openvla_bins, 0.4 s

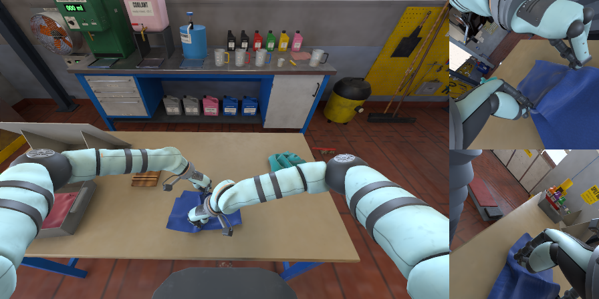R -86 258 590, 0 69 72, -100 -3 2, 0, tips 10 39 102, 20 40 105, 2 42 105. L -82 168 674, 0 69 72, -100 -5 5, 0, tips 12 -44 101, 19 -45 106, 4 -34 99. Base. Head 0 45. Camera 1504, 0 -69 -72

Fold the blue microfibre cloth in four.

129 129 133 130 127 126 38 128 120 129 127 136 129 128 136 128 128 128 128 128 128 128 0 128 128 128 128 128 128 128 128 128 128 128 128 128 128
